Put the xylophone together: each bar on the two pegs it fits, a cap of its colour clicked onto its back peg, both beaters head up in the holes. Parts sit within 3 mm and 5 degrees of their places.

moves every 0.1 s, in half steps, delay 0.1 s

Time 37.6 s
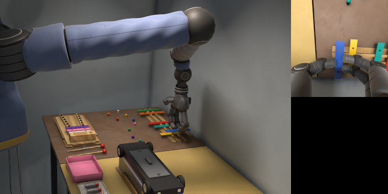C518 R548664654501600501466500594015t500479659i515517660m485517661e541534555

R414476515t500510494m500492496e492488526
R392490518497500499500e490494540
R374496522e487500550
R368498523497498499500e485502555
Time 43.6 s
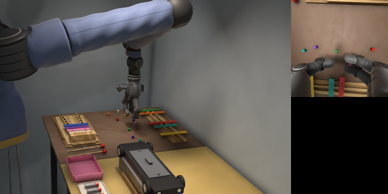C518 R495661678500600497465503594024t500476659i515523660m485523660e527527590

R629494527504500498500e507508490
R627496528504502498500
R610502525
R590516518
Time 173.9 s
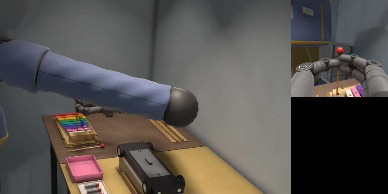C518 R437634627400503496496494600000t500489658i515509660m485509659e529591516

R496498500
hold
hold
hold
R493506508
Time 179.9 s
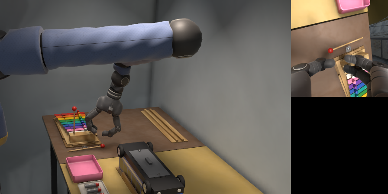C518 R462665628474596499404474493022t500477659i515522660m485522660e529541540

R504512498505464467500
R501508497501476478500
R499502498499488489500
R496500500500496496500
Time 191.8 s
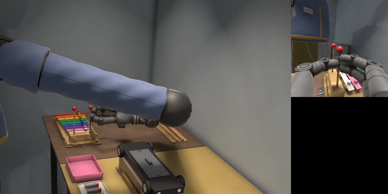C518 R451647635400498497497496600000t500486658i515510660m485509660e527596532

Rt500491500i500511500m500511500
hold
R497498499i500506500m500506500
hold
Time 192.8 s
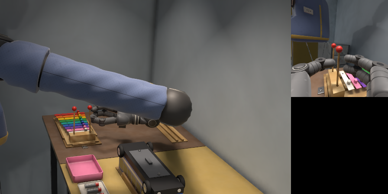C518 R452647635400498497497496600022t500477659i515521660m485521660e527595532

R565478503
R565470503
R552466503
R535470499
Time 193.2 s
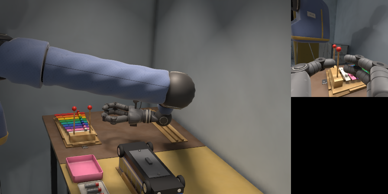C518 R465643636400498498498496600022t500477659i515521660m485521660e529581539

R520478500
R506488499
R498494501
hold
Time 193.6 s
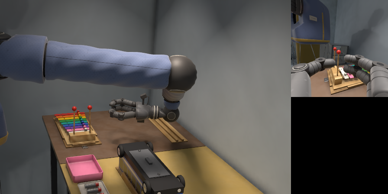C518 R471639636400498497498496600022t500477659i515521660m485521660e529571543

hold
hold
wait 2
R494498501
hold
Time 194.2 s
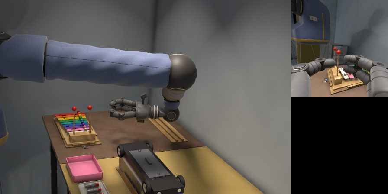C518 R471639636400498497497496600022t500477659i515521660m485521660e529570543

hold
hold
R481504498
R463514497
R445524494
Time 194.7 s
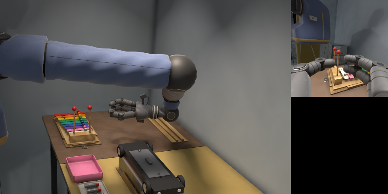C518 R471639636400498497497496600022t500477659i515521660m485521660e529572543

R436528494
R443522495
R453512497
R460506499
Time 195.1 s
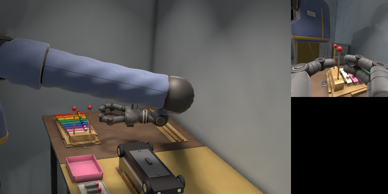C518 R459645635400498497497496600022t500477659i515521660m485521660e528588536

R463504497
R468500497
R472496497
R482496499
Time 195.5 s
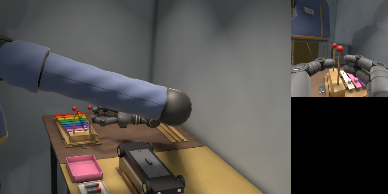C518 R452647635400498497497496600022t500477659i515521660m485521660e526596532

hold
hold
R497498499t500505500i500496500m500496500
Rt500506500i500495500m500495500
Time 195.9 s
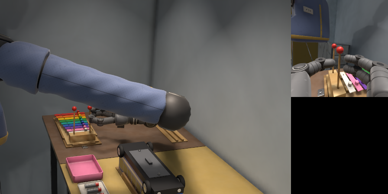C518 R450646635400498497497496600022t500477659i515521660m485521660e526598531

Rm500495500
Rt500504500i500495500m500495500
Rt500503500i500495500m500495500
Rt500503500i500495500m500495500
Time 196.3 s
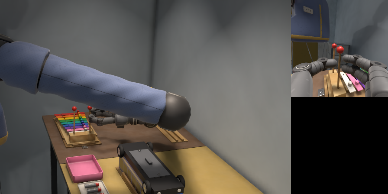C518 R450647635400498497497496600011t500483659i515517660m485516660e526598531

Rt500503500i500495500m500495500
Rt500504500i500495500m500495500
Rt500504500i500495500m500495500
Rt500504500i500496500m500500499
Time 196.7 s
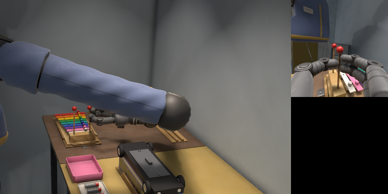C518 R450647635400498497497496600002t500486659i515511660m485511660e526598531

Rt500500499i500500499m500499500
Rt500502498i500498498m500497498
hold
Ri500497499
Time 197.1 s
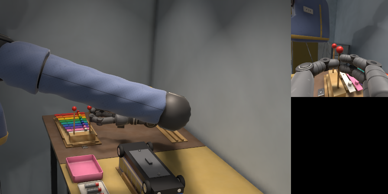C518 R450647635400498497497496600000t500488659i515509660m485510660e526598531

Rt500503498m500496499
Rt500504498
R498498501499500503500i500496498m500496498
R501500502496500506500t500505497
R501500502496500506500t500506497i500495498m500495498
R501500502498500505500t500505497i500496498m500496498
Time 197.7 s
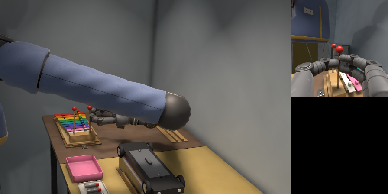C518 R451647635400496497497497600000t500488659i515509660m485509660e526599531

Rt500502499i500499499m500499499
R497500499498500501500t500499500i500501500m500501500
Rt500497500i500503500m500503500
Rt500496500i500504500m500504500
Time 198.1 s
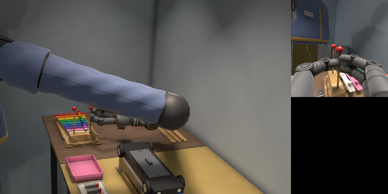C518 R451647635400494497497498600000t500488659i515509660m485509660e526599532

Rt500493500i500508500m500508500
Rt500491500i500511500m500511500
hold
hold
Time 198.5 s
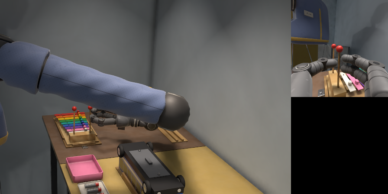C518 R451647635400494497497498600013t500481659i515516660m485516660e526599532

Rm500502500
hold
hold
R498498501
R511498499
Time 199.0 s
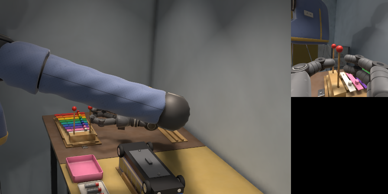C518 R451647635400494497497498600023t500476659i515522660m485522660e525599532

R527496501
R547488501
R561480503
R561470503e513394549
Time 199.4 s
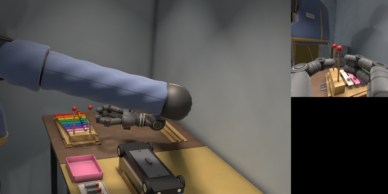C518 R459646635400493498498498600023t500476659i515522660m485522660e527592536

R552464503e508398542
R537468499e505418535
R524476500e501440530
R511488499e499464522
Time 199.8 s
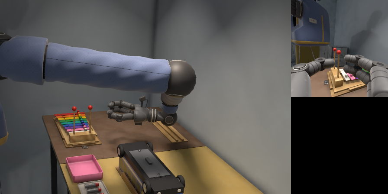C518 R470640635400494498498498600023t500476659i515522660m485522660e529575542

Re499480516
hold
hold
hold
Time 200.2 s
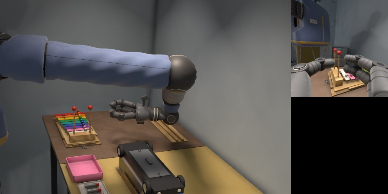C518 R471639636400494497497498600023t500476659i515522660m485522660e529571544

hold
hold
hold
hold
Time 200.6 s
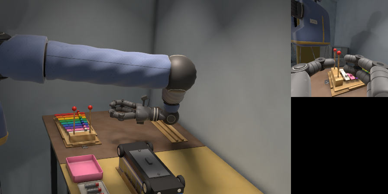C518 R471639636400494497497498600023t500476659i515522660m485522660e529571544

hold
hold
hold
hold
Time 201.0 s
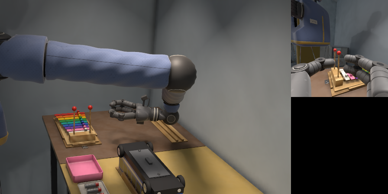C518 R471639636400494497497498600023t500476659i515522660m485522660e529571544

done
